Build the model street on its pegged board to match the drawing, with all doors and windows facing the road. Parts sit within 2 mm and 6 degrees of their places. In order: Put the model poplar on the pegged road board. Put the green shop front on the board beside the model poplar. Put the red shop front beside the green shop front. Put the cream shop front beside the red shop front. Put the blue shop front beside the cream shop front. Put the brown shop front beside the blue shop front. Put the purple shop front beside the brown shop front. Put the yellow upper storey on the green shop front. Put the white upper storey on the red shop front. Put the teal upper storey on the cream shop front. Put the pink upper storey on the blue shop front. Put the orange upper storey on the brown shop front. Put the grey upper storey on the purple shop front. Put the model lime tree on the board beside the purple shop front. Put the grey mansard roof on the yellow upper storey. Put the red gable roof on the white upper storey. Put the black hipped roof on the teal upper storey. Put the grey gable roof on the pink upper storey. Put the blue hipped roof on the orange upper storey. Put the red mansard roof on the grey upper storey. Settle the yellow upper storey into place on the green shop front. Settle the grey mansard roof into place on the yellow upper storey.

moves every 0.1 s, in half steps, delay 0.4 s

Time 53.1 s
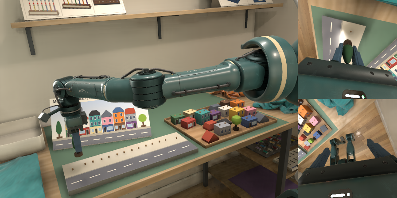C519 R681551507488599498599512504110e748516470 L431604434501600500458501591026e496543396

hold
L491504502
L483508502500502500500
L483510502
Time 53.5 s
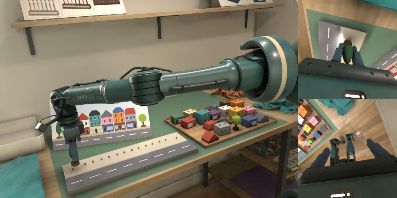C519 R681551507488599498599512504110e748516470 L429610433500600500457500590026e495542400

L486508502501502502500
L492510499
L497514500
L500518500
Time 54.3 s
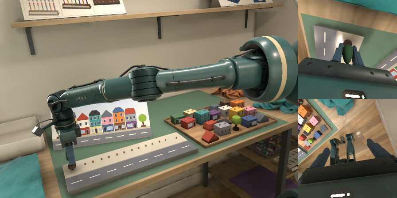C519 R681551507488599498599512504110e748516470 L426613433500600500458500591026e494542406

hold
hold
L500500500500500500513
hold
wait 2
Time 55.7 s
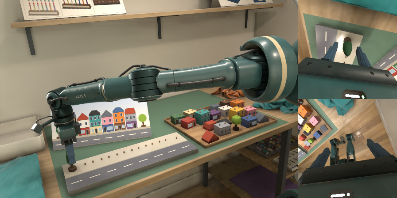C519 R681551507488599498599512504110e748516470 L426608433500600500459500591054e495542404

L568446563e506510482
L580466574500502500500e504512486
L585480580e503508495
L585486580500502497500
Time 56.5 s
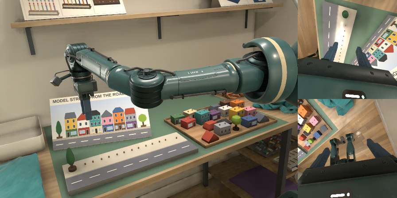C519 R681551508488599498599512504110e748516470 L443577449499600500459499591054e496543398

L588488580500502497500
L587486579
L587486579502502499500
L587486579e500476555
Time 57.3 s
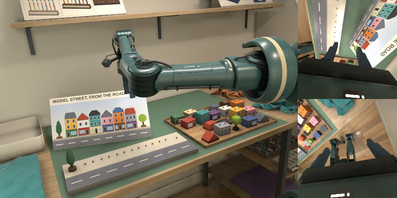C519 R681551507488599498599512504110e748516470 L479572481500600500461500592054e494538411

L584488578
L585488577502502499500
L581504572
L573532566
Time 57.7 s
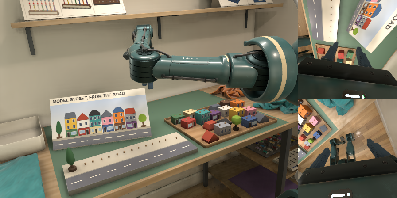C519 R681551507488599498599512504110e748516470 L497568497499600500463500593054e495532424

L560568557500502500500
L544592541e514520538
L531606526e508528525
L520610517e506532519
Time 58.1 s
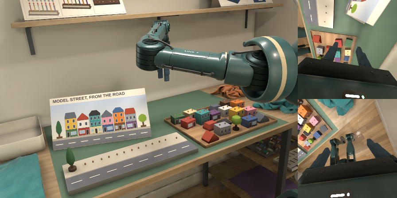C519 R681551507488599498599512504110e748516470 L514567513500600500463500593054e499528441

L513612512500502500500e505538515
L509608511e507534518
L505596506
L505574503
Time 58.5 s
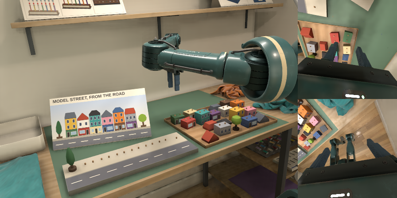C519 R681551508488599498599512504110e748516470 L525584522500600500464500593054e503531450

L504546502
L501520502
hold
hold
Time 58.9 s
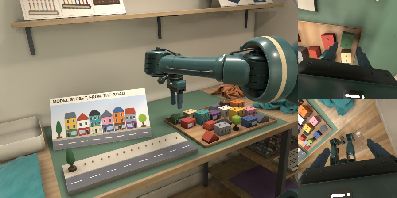C519 R681551507488599498599512504110e748516470 L527606524500600499465501594054e505539454

hold
hold
hold
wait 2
L502512499
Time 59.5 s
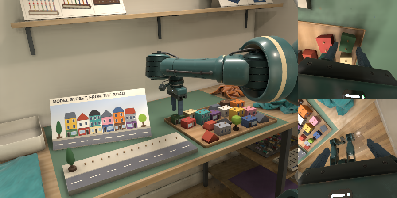C519 R681551507488599498599512504110e748516470 L527612525500600500465500594054e505541455

L503524497
L502534496501500502500
L499536498
L500532500
L500524500
hold
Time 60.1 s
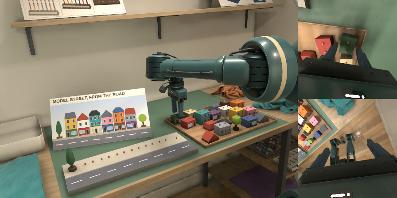C519 R681551507488599498599512504110e748516470 L528615524500600500465500594054e505542455

L500504500
hold
L500500500500500500460
L500500500500500500460
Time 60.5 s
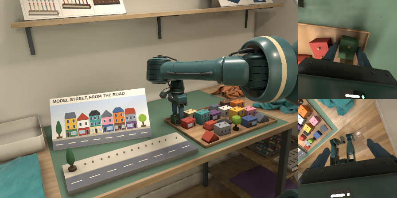C519 R681551507488599498599512504110e748516470 L528621524499600500465500594054e506545456

L500500500500500500460
L500500500500500500490
L500500500500500500490
L500500500500500500490
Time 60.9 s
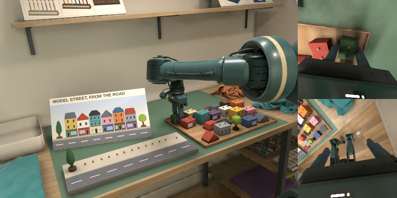C519 R681551507488599498599512504110e748516470 L528621524499600500465500594044e506545456

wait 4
L500474500
L500444500
L500412500e491464489
L498400494e491458484
L489404469e481460463
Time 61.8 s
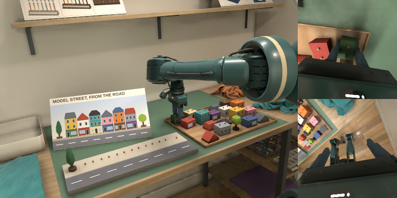C519 R681551507488599498599512504110e748516470 L528621524499600500465500594043e506545456

L477420440499498498500
L465450414
L456476400499498498500
L449494396
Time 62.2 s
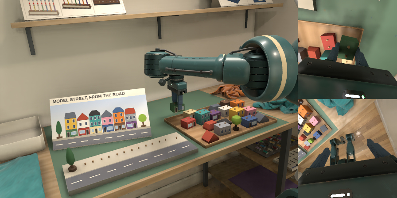C519 R681551507488599498599512504110e748515470 L527603523499600501465499594043e504538453

L444496398
L436498402498498501500
L432498406
L424500409497498500500
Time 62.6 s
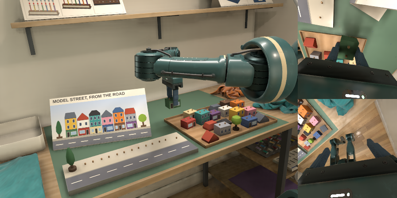C519 R681551507488599498599512504110e748516470 L520594505500600501464499593043e497536436

L420498416499498498500
L415498423
L410498427498498501500
L406498431498498501500
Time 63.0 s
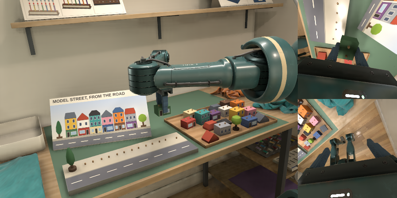C519 R681551507488599498599512504110e748516470 L506593485499600500463499593043e494539414

L405498436e515514456
L402496439500498500500
L402496442
L399500442498498501500
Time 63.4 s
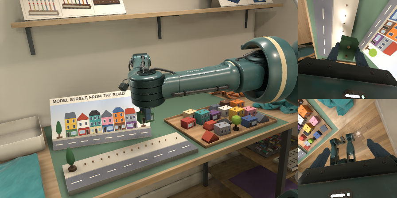C519 R681551507488599498599512504110e748516470 L488593470500600500462500592043e496542396

L399504442
L405520445500498503500
L413542451500498503500
L430566462e496502514
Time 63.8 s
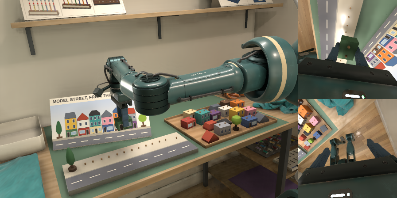C519 R681551507488599498599512504110e748516470 L468592457501600500461500592043e498544389

L448580474e494504518
L466574485e496502517
L479558491
L490532498
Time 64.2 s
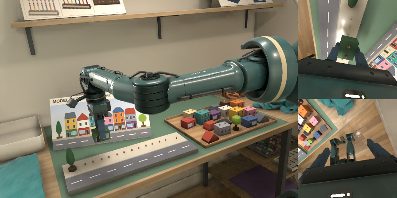C519 R681551507488599498599512504110e748516470 L449598446500600500459500591043e498544389

L497512500
L501500502500498500500
hold
hold
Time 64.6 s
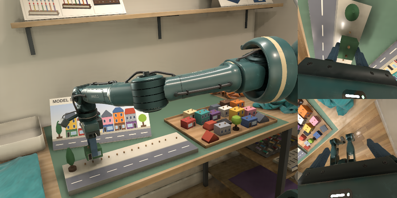C519 R681551507488599498599512504110e748516470 L442612443500600500459500591043e497544393

L500500500
hold
L500502500
L501502502
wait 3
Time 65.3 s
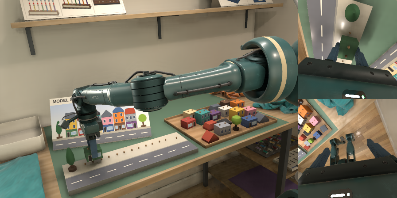C519 R681551507488599498599512504110e748516470 L442613443500600500458500591043e497544393

L486500493
L477500488
L475502487501502502500
L482502492
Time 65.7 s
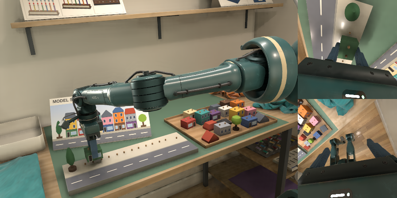C519 R681551507488599498599512504110e748516470 L442613443500600500458500591043e497544394

L490508495
L496514498
L499520498
L500520500
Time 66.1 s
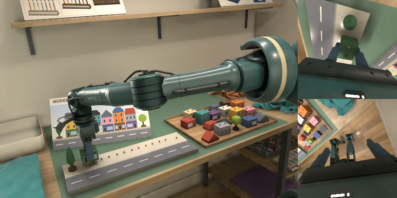C519 R681551507488599498599512504110e748516470 L439613442500600500459500591043e496544395

L500514500
hold
hold
L499500498498500501512
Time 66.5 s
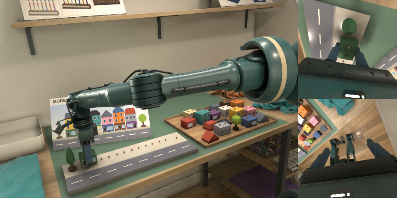C519 R681551507488599498599512504110e748516470 L438616441499600501459499591043e496543396

hold
hold
hold
L501496502
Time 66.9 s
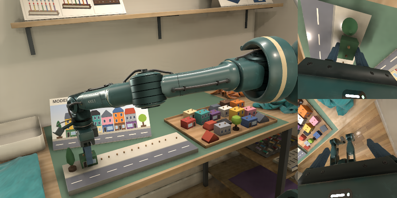C519 R681551507488599498599512504110e748516470 L438618441499600500459499591044e496543397

L501474502
L505448503
L526432509502498499500
L551432519
L577448528499496498500e514512461
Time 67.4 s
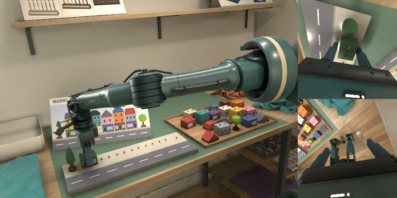C519 R681551507488599498599512504110e748516470 L438617441499600500459500591055e496543397

L598464537499496498500
L605476544500496500500
L603480549500494500500
L602480557500494497500
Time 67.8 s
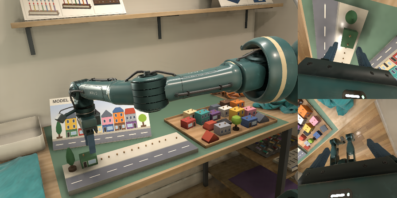C519 R681551507488599498599512504110e748516470 L443605443499600501459499591055e498544391

L601482561500494497500
L599482565500496497500e490500528
L596480568500496497500
L593478570500494497500
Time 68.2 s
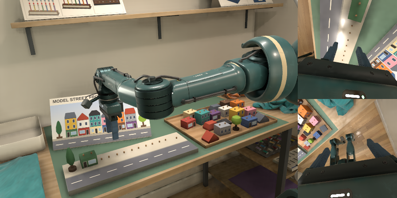C519 R681551507488599498599512504110e748515470 L460599450498600500456499590055e500545385

L590480573500494497500
L587480573500494500500
L587480576500496500500
L587480576502496499500
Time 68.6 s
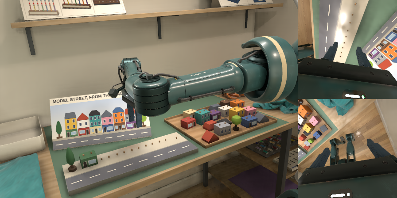C519 R681551507488599498599512504110e748516470 L483594464499600500452499588055e498544390

L587480576500494497500
L587478579502494499500
L585482577500494500500e509470598
L584492576500496500500
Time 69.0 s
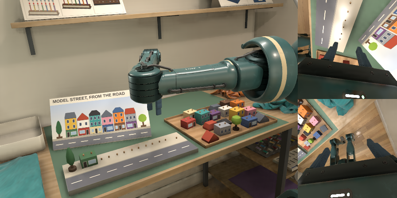C519 R681551507488599498599512504110e748516470 L501590479499600500449500586055e495541404

L581506572502496499500
L571542560502496499500
L556574549502496499500
L537596531500496500500
